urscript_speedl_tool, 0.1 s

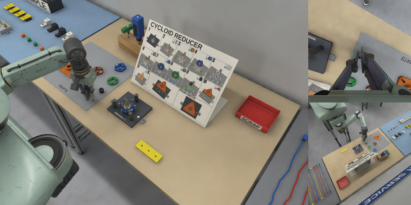R -292 786 695, 0 100 0, -96 0 27, 7. Base. Camera 831, -1 77 64, 100 2 0

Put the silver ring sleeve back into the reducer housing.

speedl(in_tool([-0.002, -0.005, -0.090, 0.00, 0.00, 0.00]), a=5)
rq_move(255)
set_base([0.000, 0.000, 0.00])
